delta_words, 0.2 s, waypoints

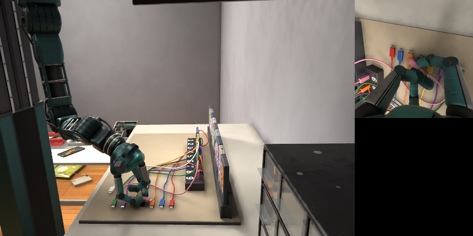R -97 409 653, 41 89 -19, -81 45 37, 24, tips 0 30 106, 13 7 139, -13 8 139. Base. Camera 436, -1 27 96, 100 3 0

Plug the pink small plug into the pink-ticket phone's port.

R up 11 tipaway 0 close 15t500500500i493496496m507496496 B500500500
